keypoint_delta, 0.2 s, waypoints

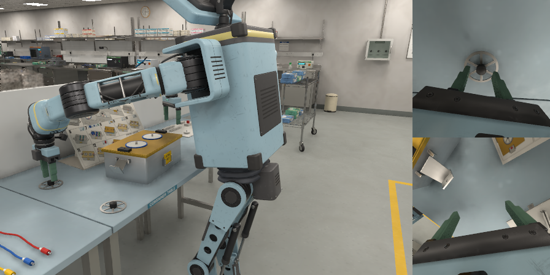R -175 363 1548, 0 100 0, -62 -1 78, 104. L -593 473 1076, 0 100 0, 80 0 -59, 50. Base. Camera 510, 0 28 96, 100 -1 0

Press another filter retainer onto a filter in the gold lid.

R500500500 L500516500500500500500499500 B500500500
